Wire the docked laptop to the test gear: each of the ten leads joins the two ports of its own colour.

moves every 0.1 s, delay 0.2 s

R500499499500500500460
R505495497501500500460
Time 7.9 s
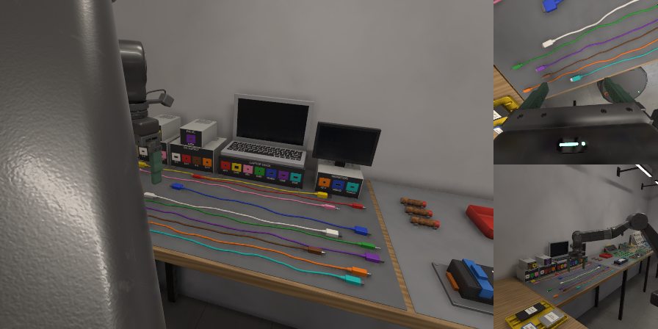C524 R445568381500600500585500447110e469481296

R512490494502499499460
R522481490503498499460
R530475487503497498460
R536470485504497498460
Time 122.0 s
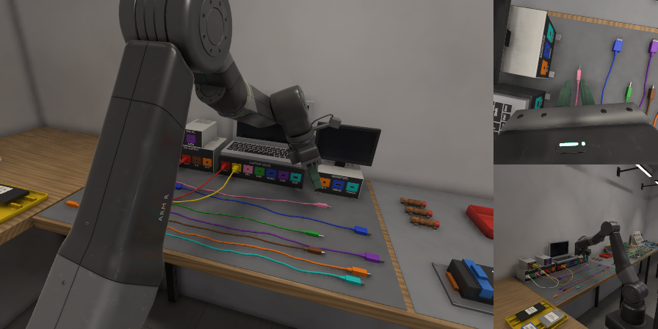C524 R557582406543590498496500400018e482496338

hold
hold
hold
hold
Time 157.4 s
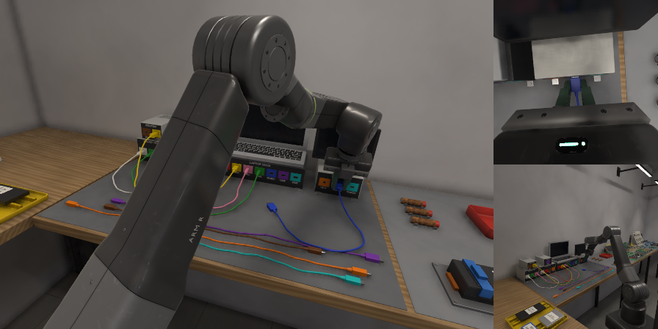C524 R574588419510591540596501474019e501503339

hold
R502499507
R501499504
R500499501
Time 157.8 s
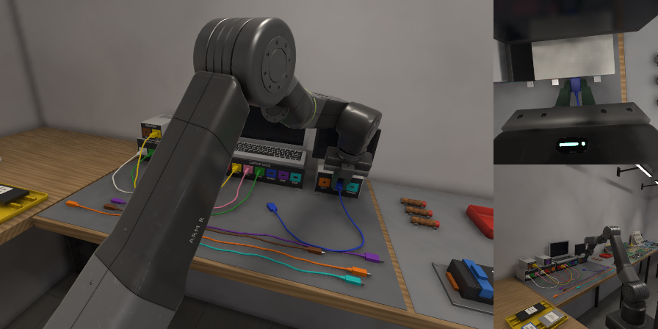C524 R574588419510591540596501473019e501504339

R499499499
hold
hold
R499499499500500500510
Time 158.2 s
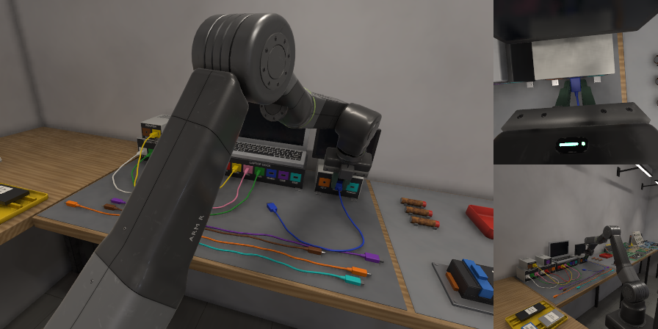C524 R574588419511590542596500473019e500502338

R499499499500500500508
hold
hold
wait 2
R499497499
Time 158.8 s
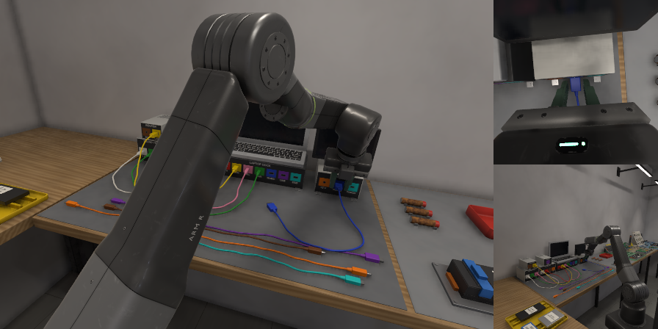C524 R574588418511590542596500473027e500502338

R498491495
R496483489
R492478477
R485479468500499500500
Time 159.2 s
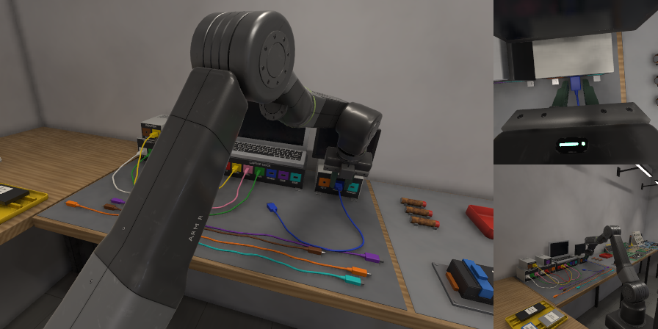C524 R574586417511590542596500473027e499500335

R472485472500496500500
R459494481500492500500
R450499490500490500500
R447501495500489500500
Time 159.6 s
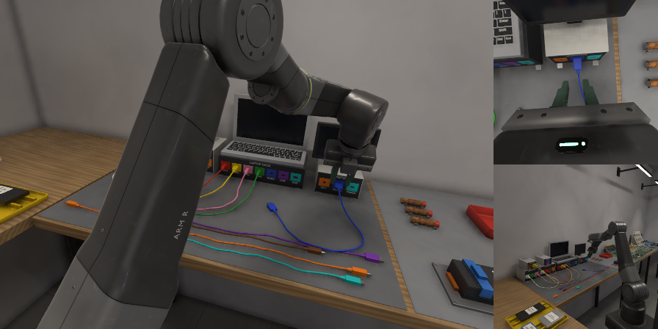C524 R565578406510590543597500477027e490491324

R446502497499489500500
R448503496499489500500
R450505496500489500500
R455506497500490501500
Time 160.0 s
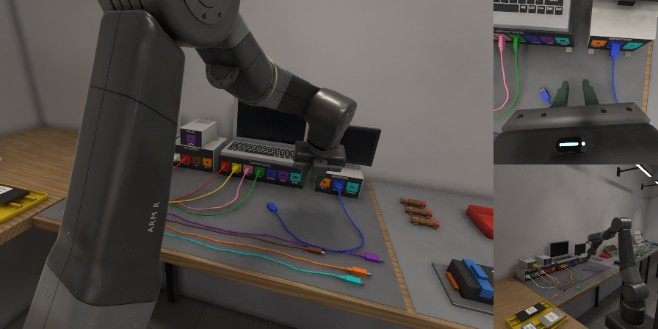C524 R542579403503590543600499494027e479486317

R467506497500492501500
R479504498500495500500
R489502499
hold
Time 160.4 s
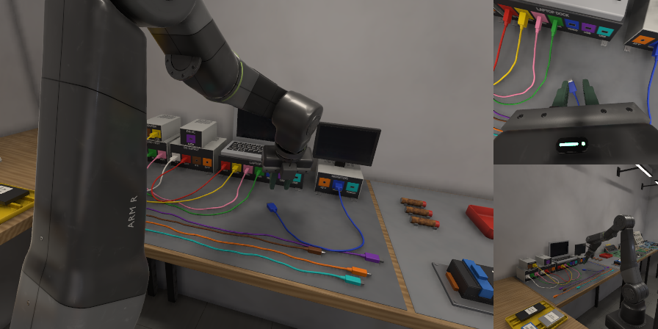C524 R525582401497590543600500507027e473484314

hold
hold
hold
hold
R500500499
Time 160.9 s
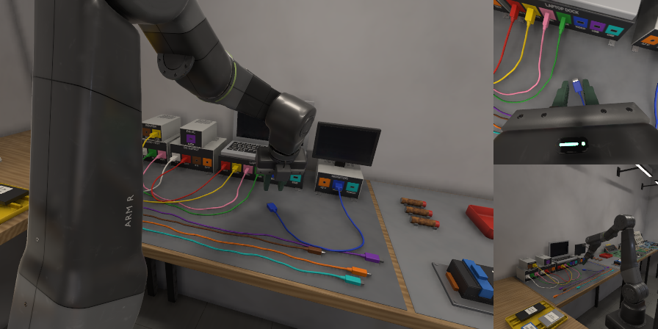C524 R524583401497590543600500508027e473484314

hold
R500500499
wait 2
R500500498500496500500
R501501497500493500500
R501503495500490500500
R501505494500488500500
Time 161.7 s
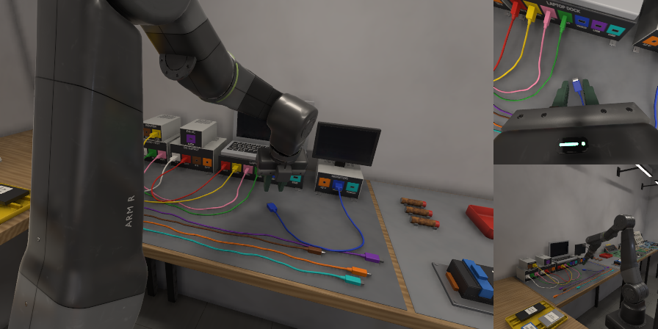C524 R524583400495590543599500513027e474484314

R501509495500488500500
R501513496500489500500
R500519499500493500500
R499522501
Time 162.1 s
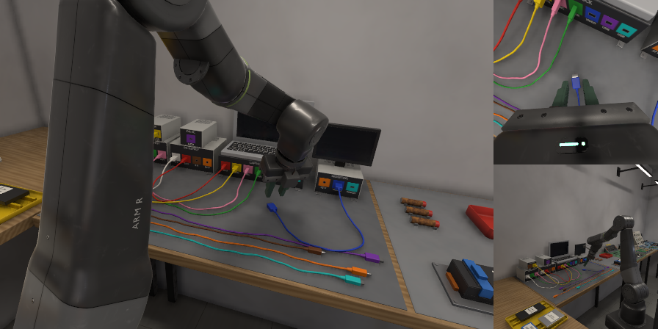C524 R525586399488590541596500528027e476485316

R499519501
R499514500
R499507499
hold
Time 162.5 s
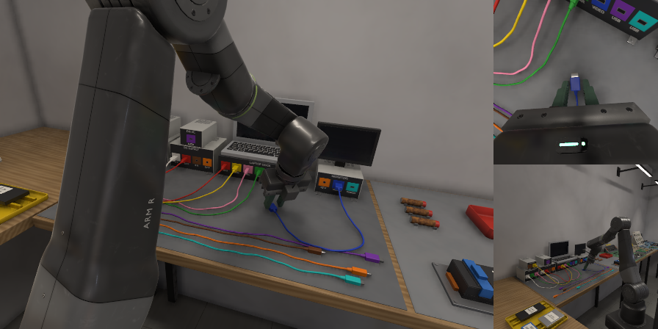C524 R525596399486590541595500532027e480487321

hold
R500499499500500500473
hold
hold
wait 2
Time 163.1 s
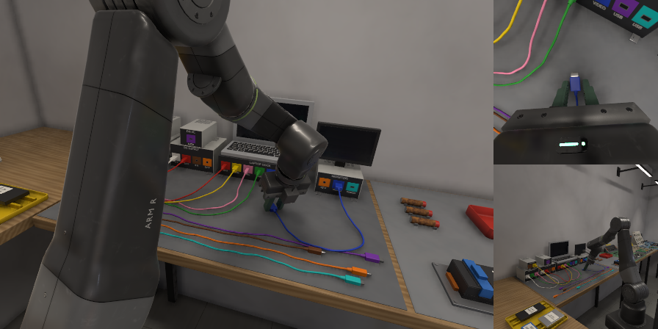C524 R525596399486590541595500532021e481487321

hold
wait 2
R499489499501501500500
R499478500501503500500
R498468505500508500500
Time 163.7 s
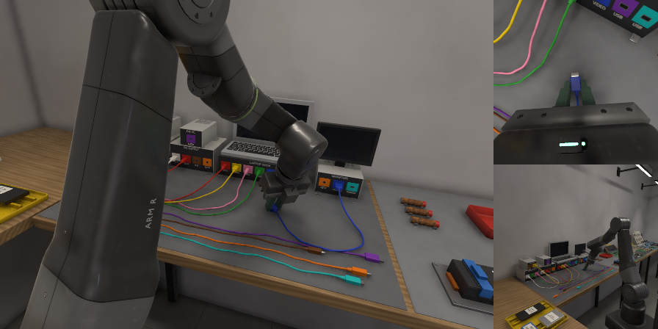C524 R525595399486590541595500532019e480487320

R498466511500513500500
R497475518500516500500
R497488522500517500500
R497494525500518500500
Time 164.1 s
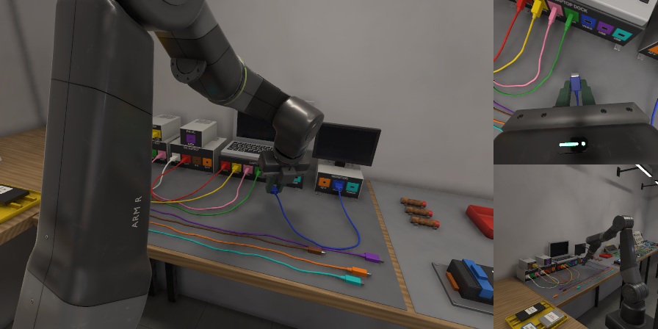C524 R524583402492590543598500518019e476485316

R497496526500519500500
R497500527501519500500
R498505528501517500500
R502514525500513500500
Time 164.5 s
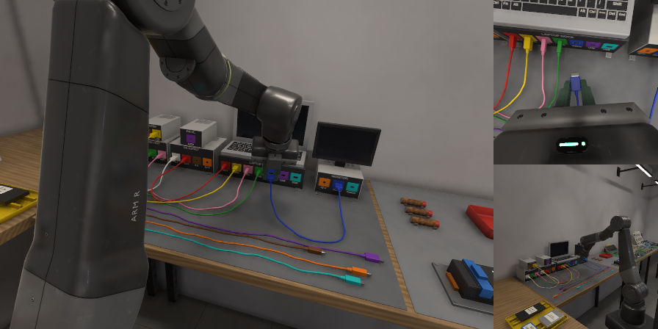C524 R522581414504590543600500490019e473485319

R505521522500508500500
R506515519
R505506514
R502500507
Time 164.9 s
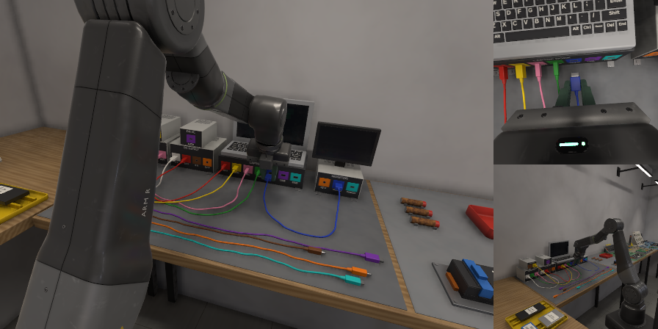C524 R523587425511590541596500474019e474489330

hold
R500499499
hold
R500500500
R501499503
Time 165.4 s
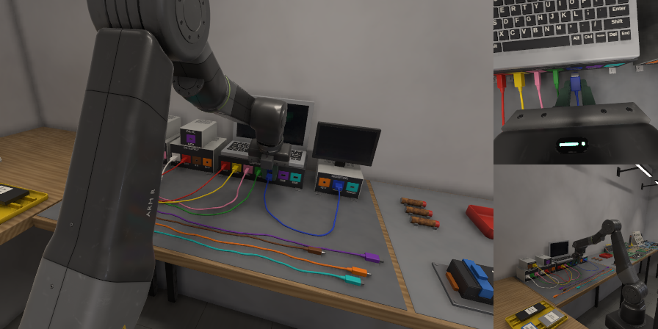C524 R524588428511590542596500474019e475491333

R502499507
R503499509
R502500508
R502500506
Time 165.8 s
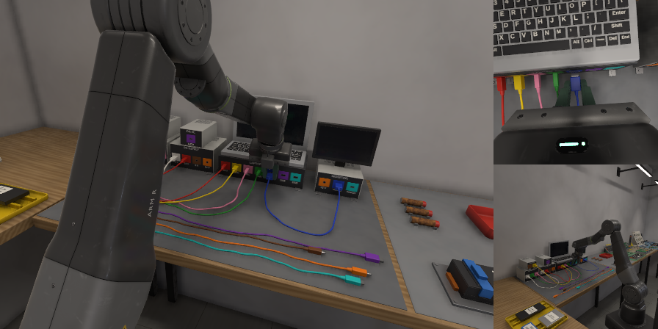C524 R525588430511590542596500474019e476493335

hold
hold
R502500506
R503500509
R504500511
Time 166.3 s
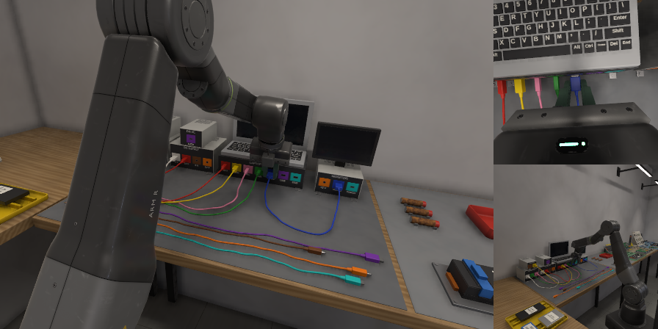C524 R525588431511591541596500474019e476493336

R503500509
R504500510
hold
hold
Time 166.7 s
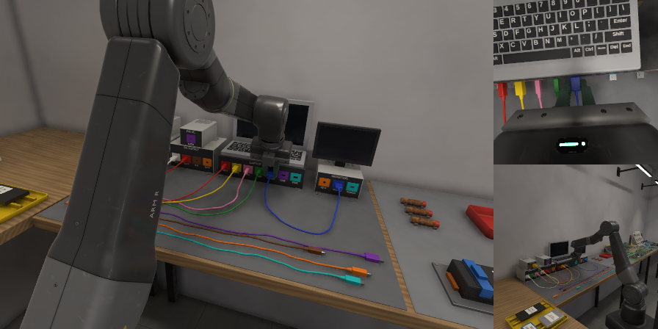C524 R525588432511591540596500473019e476494338

R502500504
R500500499
R500500498
hold
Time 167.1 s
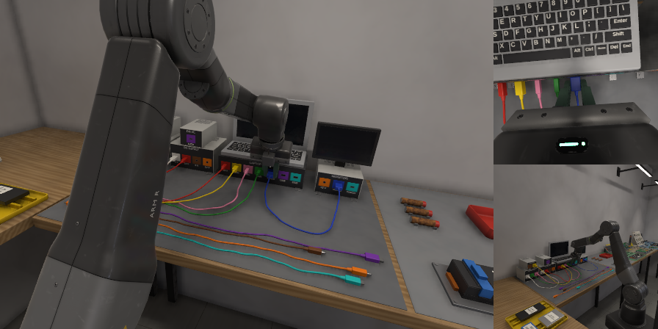C524 R525588432511590541596500474019e476493337

hold
R500500499500500500510
R500500499500500500508
hold
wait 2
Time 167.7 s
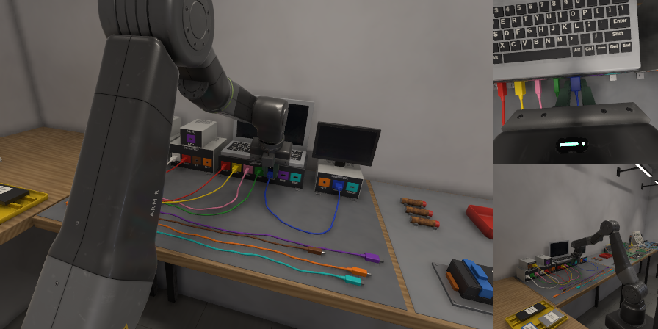C524 R525588432511590542596500474027e476493336

hold
R498494496
R497486491
R494479482500500500490
R490477470
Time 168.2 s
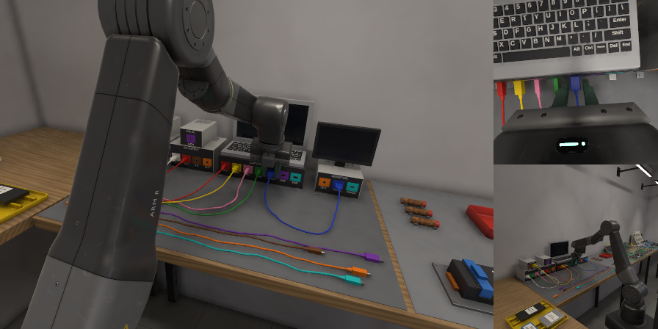C524 R525587431511590542596500474027e475492334

R481481467500496500500
R470489473500489500500
R462497481500484500500
R460500487500482500500
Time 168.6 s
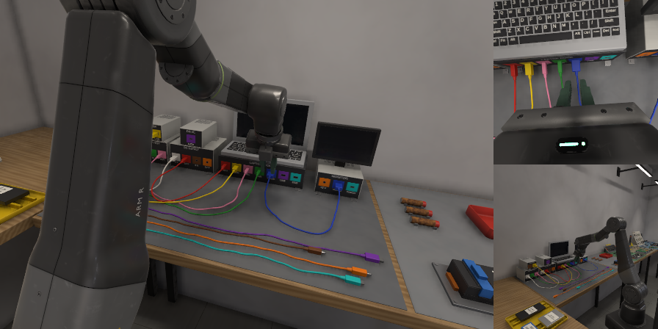C524 R519578419509590542598500478017e470485320

R460500489500482500500
R460500489500481500500
R460500488500481500500
R460500489500482500500
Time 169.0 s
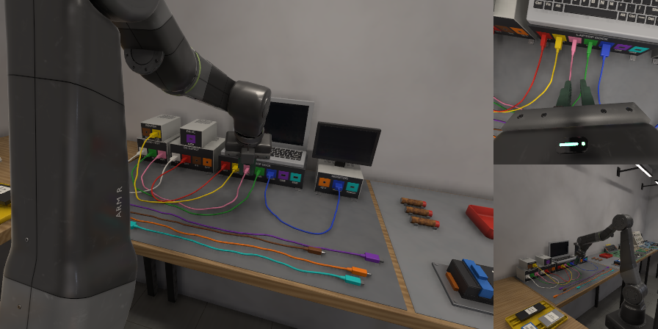C524 R502579413498590544600500505017e465482313

R459500489500482500500
R460500488500482501500
R460500489500481501500
R460501489499481500500
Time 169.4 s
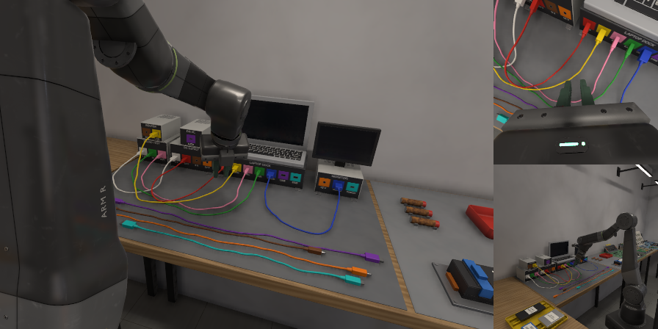C524 R484579407487590542595499533017e461481307

R460500489499482500500
R460500489500482501500
R460500489500481501500
R461500489500481500500
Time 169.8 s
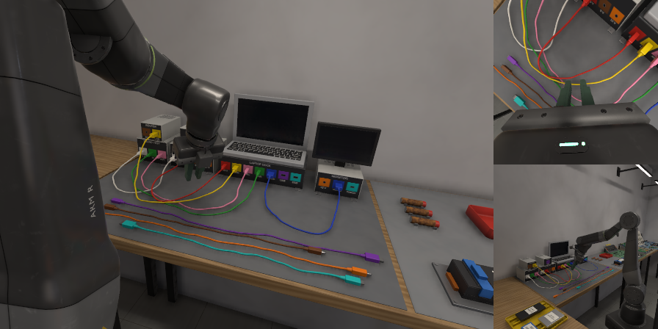C524 R469579403477590536584499555017e459480304

R460500489500482500500
R460500489500482500500
R461501488500482501500
R461502489500482501500
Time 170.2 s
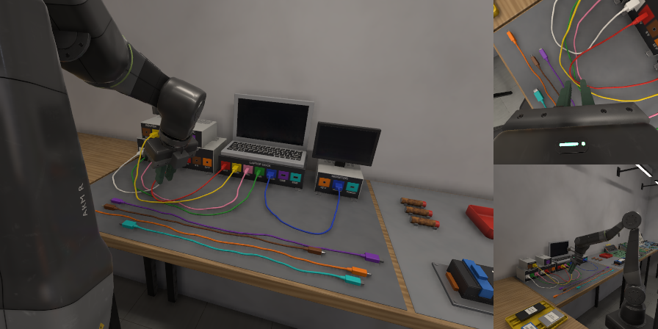C524 R449579397467590527563499578017e457480301

R462503489500482500500
R464505490500483500500
R471506492500486501500
R480505494500490501500
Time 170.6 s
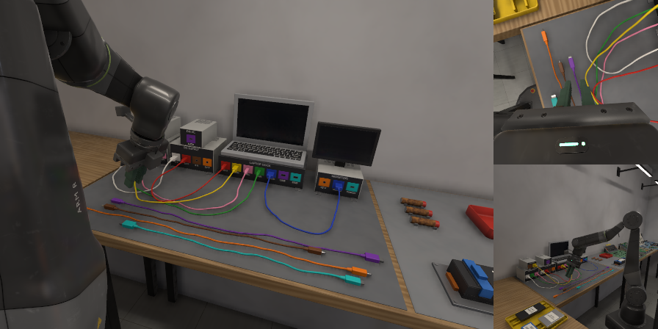C524 R434580393461590518542499591017e455480301

R489503496500494500500
hold
hold
hold
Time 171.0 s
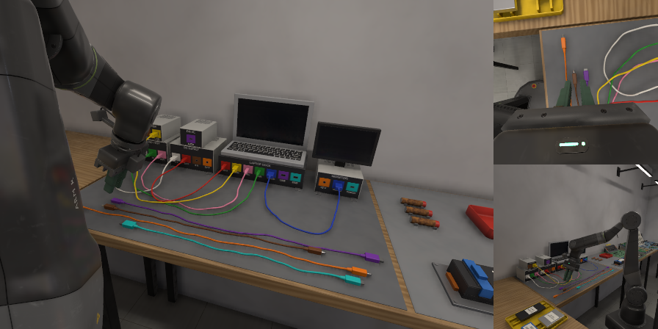C524 R424583390459590512527500596017e453480303

hold
hold
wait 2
R498508500
R495518500
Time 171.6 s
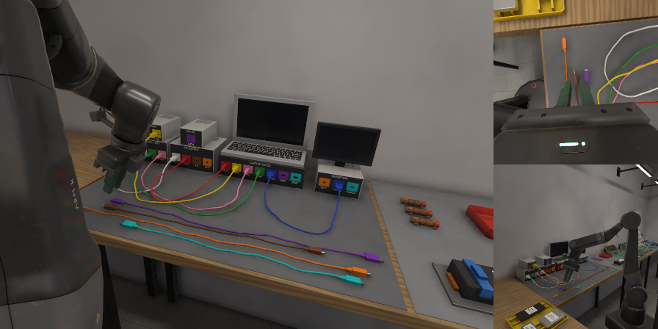C524 R424583390458590512526500596017e453480304

R494524500
R495524500
R497520500
R499515499
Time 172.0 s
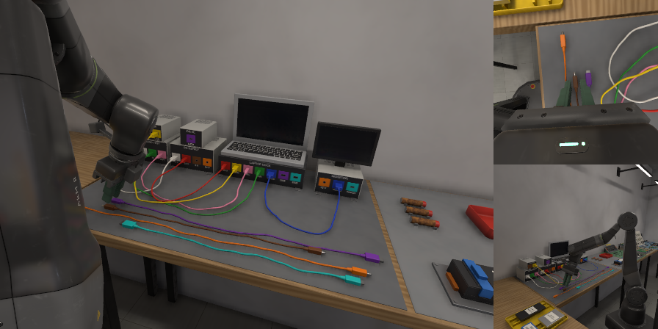C524 R422592390458590512526500596017e451482309

R500507499
hold
hold
R500500500500500501483
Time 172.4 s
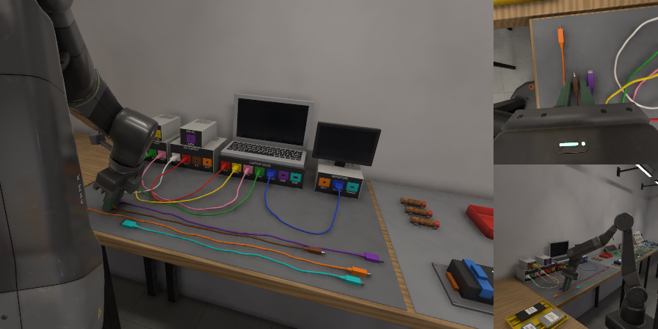C524 R421596390458590512526500596017e450482312

hold
R501499499500500500500
hold
hold
hold
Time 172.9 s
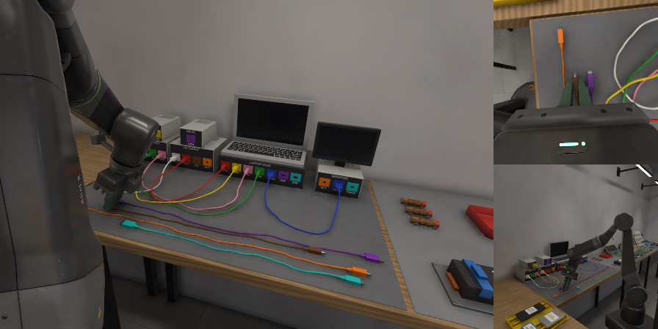C524 R421596390458590512526500596010e450482312

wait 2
R500493500500503500500
R499484500500508500500
R498474500500512500500
R498467500500515500500
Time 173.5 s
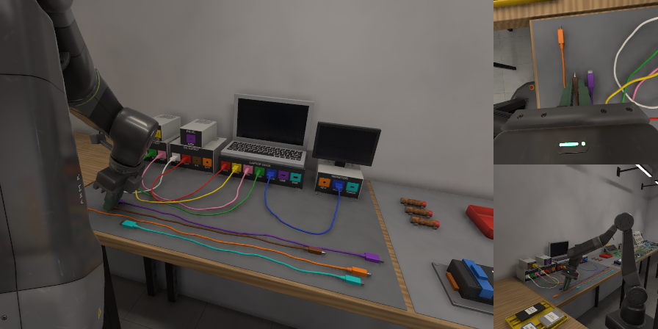C524 R421594390458590513530500595010e451481309

R498463500500518500500
R498462502500519500500
R498467506500518500500
R498473511500518501500
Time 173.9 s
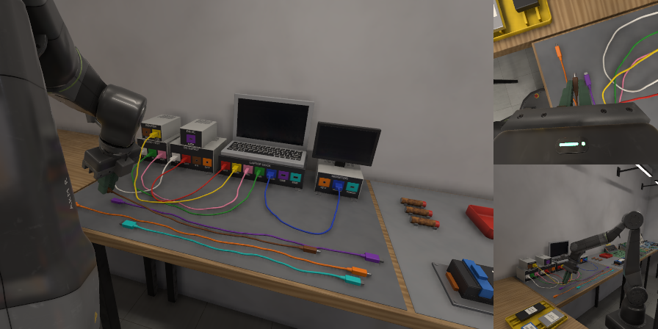C524 R420580390463590523552500585010e454479296

R499479518500519501500
R499485524500519500500
R499491531500518500500
R499495535500519500500
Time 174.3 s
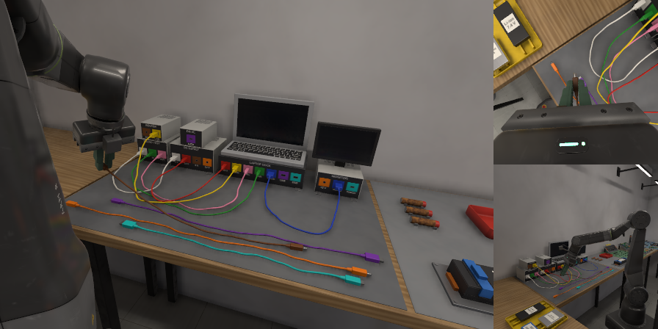C524 R419569397470590532574500567010e453479295

R499497536500519500500
R499497536501518500500
R500497536501518500500
R500497536501519500500
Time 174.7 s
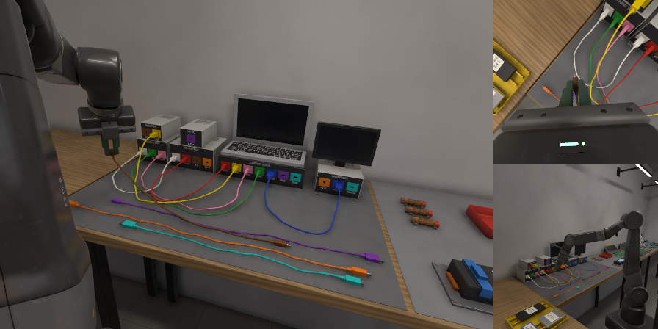C524 R418566412481590538590500544010e448481306

R499497536500519500500
R499497536500519500500
R500497536501519500500
R500497536501518500500
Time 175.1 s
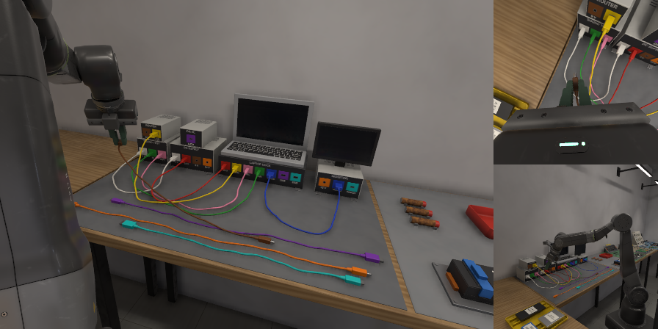C524 R417565426491590542598500521010e443484316

R501500535501518500500
R503504534500518500500
R505509531500516500500
R507513526501512500500
